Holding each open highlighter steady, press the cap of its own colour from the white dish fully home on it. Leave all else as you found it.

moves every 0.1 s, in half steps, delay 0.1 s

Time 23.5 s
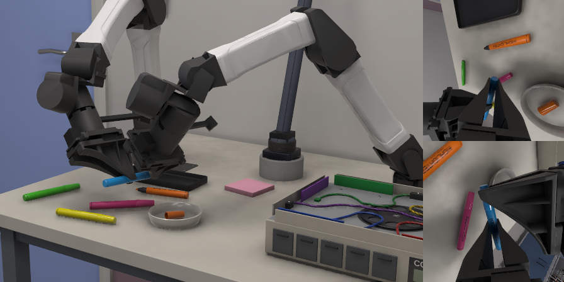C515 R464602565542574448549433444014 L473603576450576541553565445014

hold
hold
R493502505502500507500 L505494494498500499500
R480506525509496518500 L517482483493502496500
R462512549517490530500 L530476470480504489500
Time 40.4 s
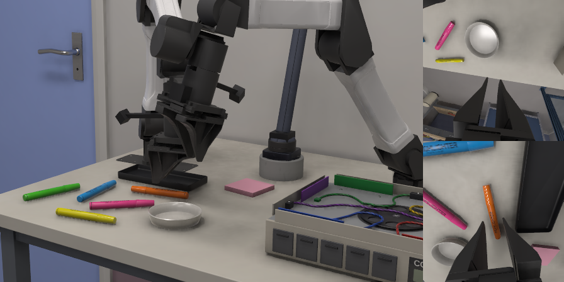C515 R478609592505600497538501592034 L494586541472596493574517434021

R500464503
R502482501
hold
hold
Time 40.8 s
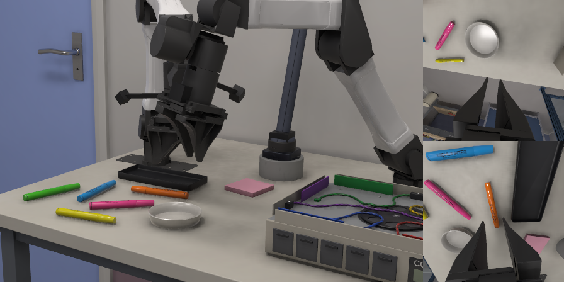C515 R477601592504600497538501592034 L494586541472596493574517434021

hold
hold
hold
hold
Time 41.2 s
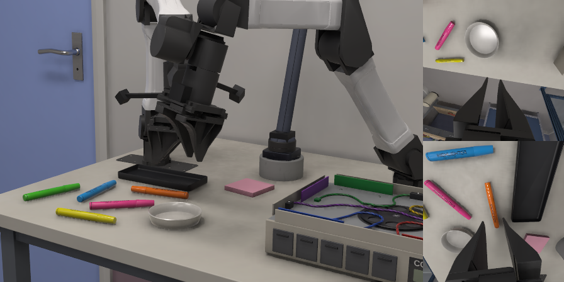C515 R477601592504600497538501592034 L494586541472596493574517434021

hold
hold
hold
hold
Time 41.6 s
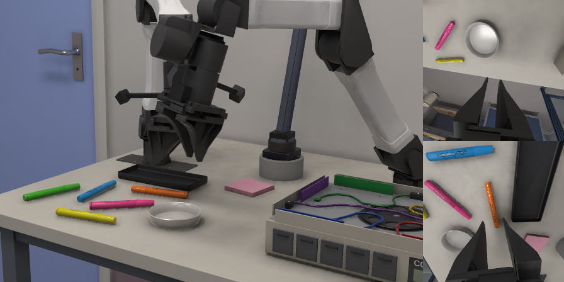C515 R477601592504600497538501592034 L494586541472596493574517434021

done
